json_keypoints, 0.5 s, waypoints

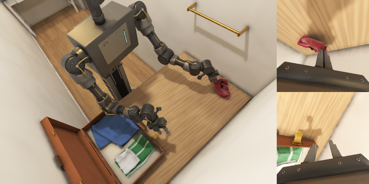R 611 -166 961, 55 1 -84, 70 54 47, 41. L 661 438 870, 42 33 -84, -63 78 -1, 2. Base. Camera 749 -359 1927, -41 28 -87, 74 66 -14
{"right": {"points": [545.5, -167.1, 1060.9, 590.0, -182.2, 946.4, 632.5, -149.3, 974.7]}, "left": {"points": [610.5, 398.5, 971.3, 654.4, 446.6, 870.0, 668.1, 429.6, 870.2]}, "base": [0.0, 0.0, 0.000]}

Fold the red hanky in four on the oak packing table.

{"right": {"points": [538.1, -179.6, 1059.6, 587.1, -193.5, 946.8, 624.5, -154.5, 974.6]}, "left": {"points": [588.6, 371.5, 1027.8, 660.6, 410.5, 939.4, 669.0, 390.6, 940.1]}}
